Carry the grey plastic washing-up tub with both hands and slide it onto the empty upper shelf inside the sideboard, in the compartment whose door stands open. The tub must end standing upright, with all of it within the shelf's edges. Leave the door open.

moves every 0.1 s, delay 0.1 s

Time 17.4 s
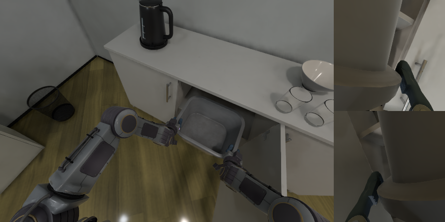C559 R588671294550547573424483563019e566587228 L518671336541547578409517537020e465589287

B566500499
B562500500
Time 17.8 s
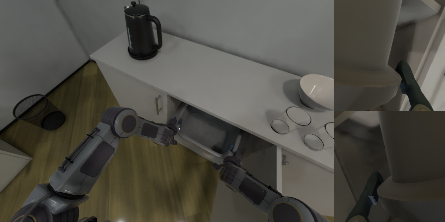C559 R588671294550547573424483563019e566587228 L518671336541547578409517537020e465589288

B536500499
B524500499
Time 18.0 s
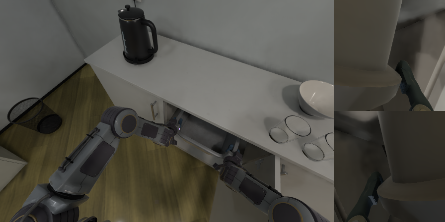C559 R588671294550547573424483563019e566587229 L518670336541547578409517537020e466589288

B512500500
hold
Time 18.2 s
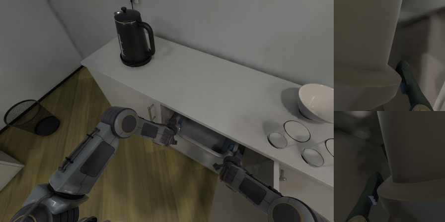C559 R588671294550547573424483563019e567587230 L518670336541547578409517537020e466589289

hold
hold
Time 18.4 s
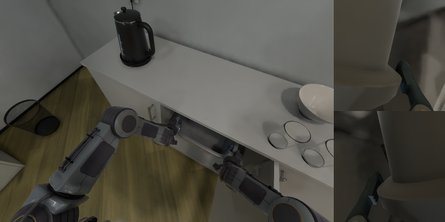C559 R588671294550547573424483563019e567587231 L518671336541547578409517537020e467589290

hold
hold
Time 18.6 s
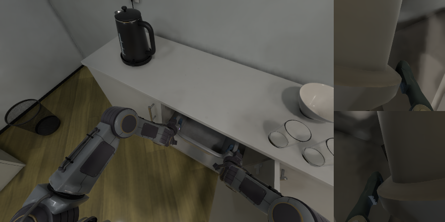C559 R587671294550547573424483563019e568587231 L518671335541547578409517537020e467589290

R505502509500500500500 L505502508500502499500
R509505515 L509505515
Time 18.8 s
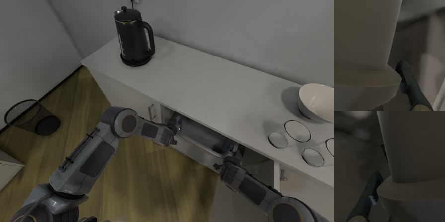C559 R588671294550547573424483563019e567587231 L518671336541547578409517537020e467589290

R514508523 L514507522
R517507527500500500500 L517507527
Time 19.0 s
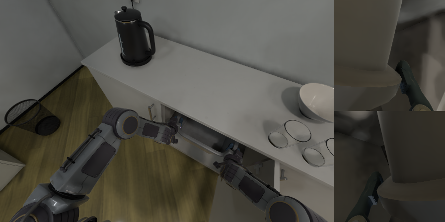C559 R589672296550548573424483563019e567589231 L519672338541548578409517537020e468590290

R518506529 L517506528
R517504528 L517504527501501499500
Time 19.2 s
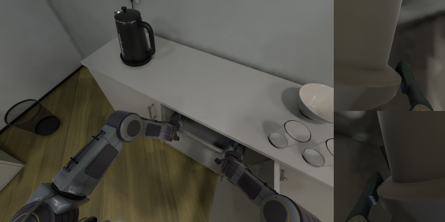C559 R592674301550548572424483563019e566592232 L522674343541548578409517537020e469593289

R517502528 L516501527
R517500527 L516500527
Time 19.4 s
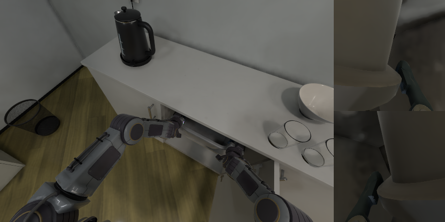C559 R595675306549548573424483563019e565596232 L525674348541548578409517537020e471597288

R515499524 L515499524501502499500
R512499520 L512499520
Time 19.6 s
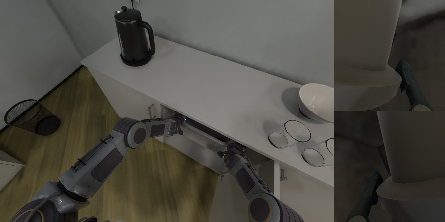C559 R598675311549548572424483563020e564600233 L528675352540548578409517537020e472601287

R508499513 L508499512
L504499506
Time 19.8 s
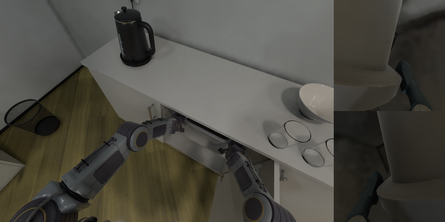C559 R600675314550548572424483563019e562604232 L530675356541548578409518537020e473605285

hold
hold
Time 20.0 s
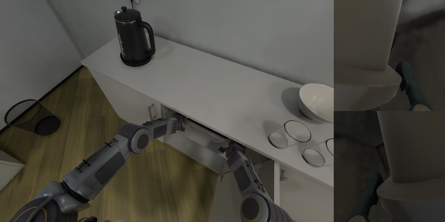C559 R600675315549548572424483563019e561606232 L530675356541548578409518537020e474606284

hold
R501499501501499500533 L501499501501500500532
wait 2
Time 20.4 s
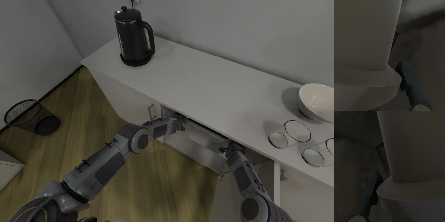C559 R600675315549548572424483563019e561606232 L530675356541548578409518537020e474606284

hold
R499501500500500500500
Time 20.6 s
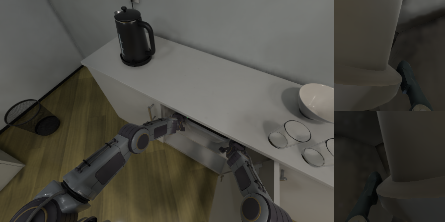C559 R600674315549548573424483563025e562606232 L530674357540548578409517536026e474607284

hold
hold
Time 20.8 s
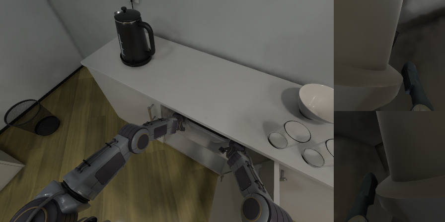C559 R600674315549548573424483562042e562606232 L531674357540547578409517537043e474607284

hold
R498497497501500499500 L499498497
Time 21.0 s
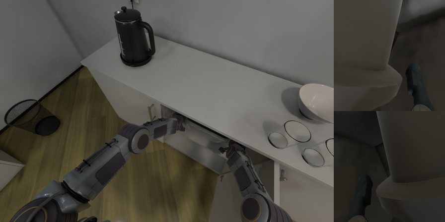C559 R600675315549548573424483563052e562606232 L530674357541547578409517537052e474607284

R493493491502500498500 L495493490502500499500
R488487485504500497500 L492487482504500498500
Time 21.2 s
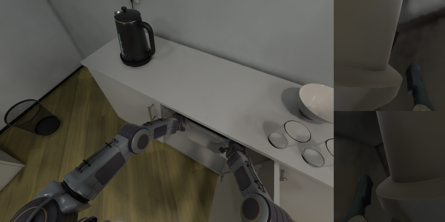C559 R600675315549547573424483563052e562606232 L530674356541547578409517537052e474606284

R485484481505500496500 L490483477506500498500
R483483479505500496500 L489482475506500498500
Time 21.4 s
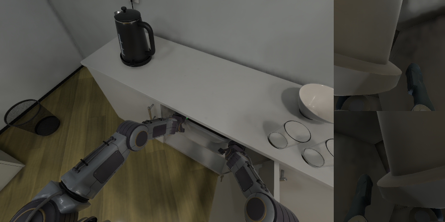C559 R598673312550545574424483562052e563601233 L529672354541545579409517537052e473602286

R483483477504500496500 L488484474506500498500
R480486473504500497500 L484487471505500498500
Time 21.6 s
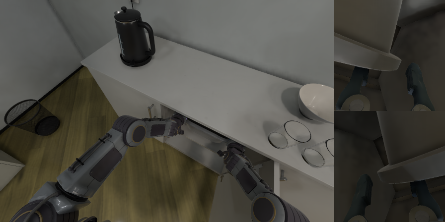C559 R596670309551542575423483562052e564596233 L527669349542542581409517538052e472596287

R476490466504500497500 L479490465505500498500
R473494460504500497500 L474493460504500498500
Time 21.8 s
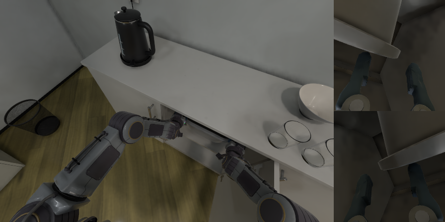C559 R592667305552539576423483561052e565591232 L525667345542539582409517539052e471592288

R471497457504500497500 L472496457504500498500
R474497462504500497500 L474498461504500498500
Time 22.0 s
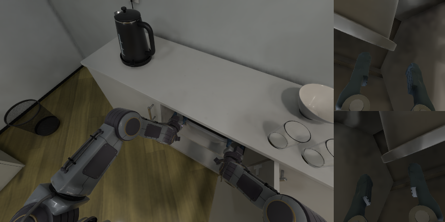C559 R588666298552536577422483561052e566588231 L521665338543536583410517539052e469589289

R478498470 L480498469504500498500
R486498481502500498500 L487499480
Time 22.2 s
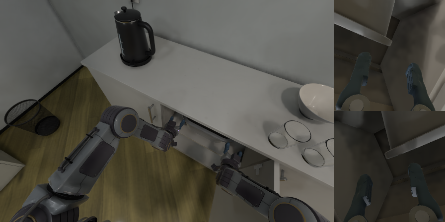C559 R583665291553534578422483560052e568587230 L516665331543534584410517539052e467587290

hold
R498500497 L498500497
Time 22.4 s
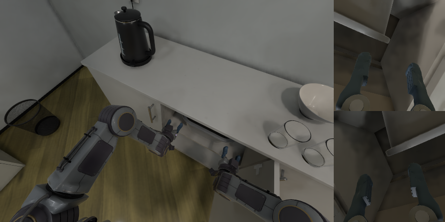C559 R580665287553532578422483560052e570588229 L513665327544532584410518540052e465588291

hold
R500500500
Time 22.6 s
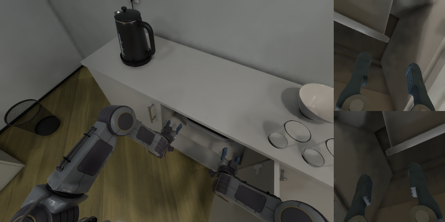C559 R579665286553532578422483560052e570588229 L513665326543532584410517540052e465588291

hold
hold
hold
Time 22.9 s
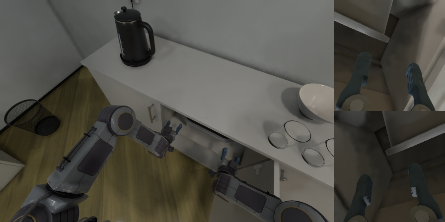C559 R579665286553532578422483560052e570588229 L513665326543532584410517540052e465588291

L499500501
hold
hold
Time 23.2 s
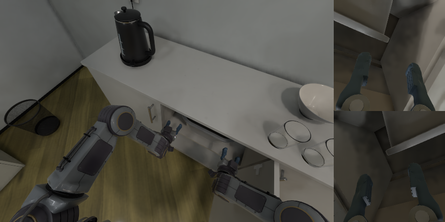C559 R579665286553532578422483560052e570588229 L512665326543532584410517540052e465588291

hold
hold
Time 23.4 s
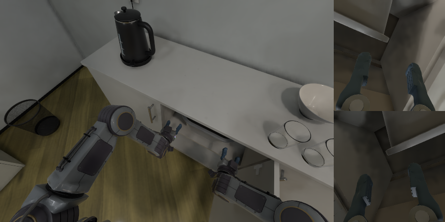C559 R579665286553532578422483560052e570588229 L512665326543532584410517540052e465588291

hold
hold
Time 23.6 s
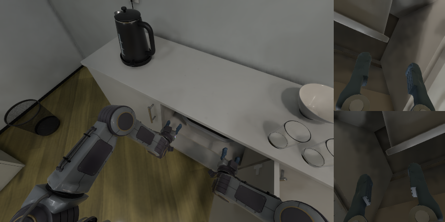C559 R579665286553532578422483560052e570588229 L512665326543532584410517540052e465588291

hold
hold
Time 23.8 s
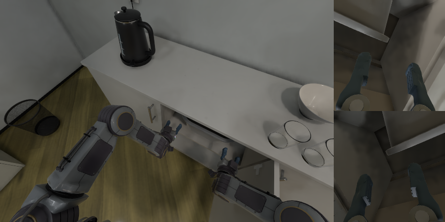C559 R579665286553532578422483560052e570588229 L512665326543532584410517540052e465588291

hold
hold
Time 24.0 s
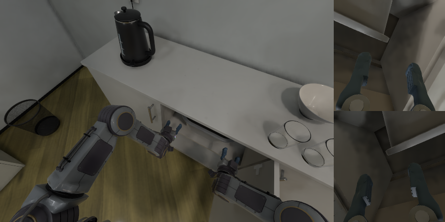C559 R579665286553532578422483560052e570588229 L512665326543532584410517540052e465588291

done
